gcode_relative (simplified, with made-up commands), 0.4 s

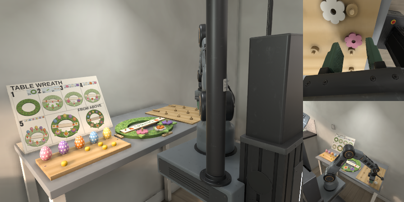R 366 -320 44, 0 0 -100, -95 -31 0, 46. Base. Camera -385 625 347, 78 -58 -21, -61 -79 -6

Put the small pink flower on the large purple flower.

G91 G1 X1.8 Y1.0 Z-17.1
